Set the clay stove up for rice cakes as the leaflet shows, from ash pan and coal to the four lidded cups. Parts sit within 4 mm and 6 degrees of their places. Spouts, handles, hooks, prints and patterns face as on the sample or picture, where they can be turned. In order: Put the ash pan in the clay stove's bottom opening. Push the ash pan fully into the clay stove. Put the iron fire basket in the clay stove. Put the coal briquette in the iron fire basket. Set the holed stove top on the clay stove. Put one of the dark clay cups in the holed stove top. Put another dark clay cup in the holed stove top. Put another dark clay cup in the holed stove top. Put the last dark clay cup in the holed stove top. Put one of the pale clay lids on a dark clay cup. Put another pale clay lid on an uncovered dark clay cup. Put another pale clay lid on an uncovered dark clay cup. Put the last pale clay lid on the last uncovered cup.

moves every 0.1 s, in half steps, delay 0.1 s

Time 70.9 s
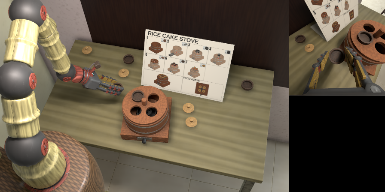C557 R444852491563574521544488411056e398700457

R559410521499494499500
R573420515499494499500
R587444503501494499500
R596468487501496499500
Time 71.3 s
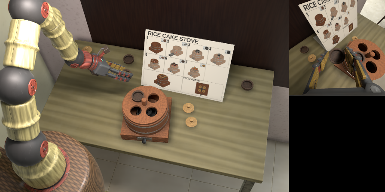C557 R460834496563574524548488413056e409684443

R599490468501496499500
R594504453501494499500
R577518432501494499500
R558528421500496500500
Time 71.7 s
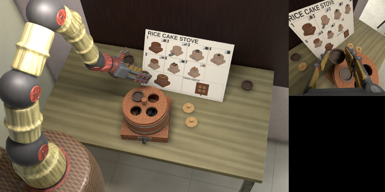C557 R479834489562574527551488415056e420684438

R535532419500496500500
R519530428
R509520449500498500500
R504512469
